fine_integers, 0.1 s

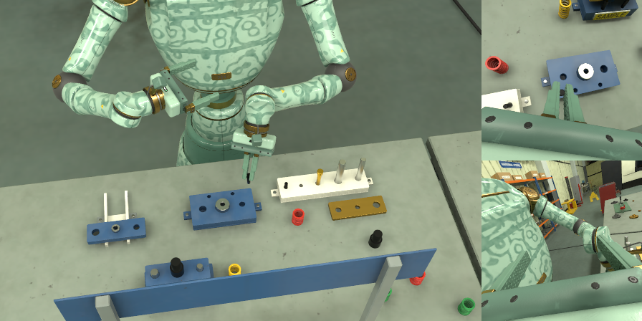R 331 -67 368, -41 91 -7, 91 40 -9, 110. L 468 35 118, 52 -21 -83, -39 -92 -1, 8. Base. Camera 1407 -120 1528, -57 8 -82, 14 99 0
33143,-6706,36759,-9923,-13850,-8031,11000,46811,3484,11820,28438,-5777,8794,847,0,0,0

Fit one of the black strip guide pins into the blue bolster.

33152,-6710,36753,-9922,-13849,-8035,11000,46758,-1958,11471,27611,-7498,8637,0,-4,-7,-1
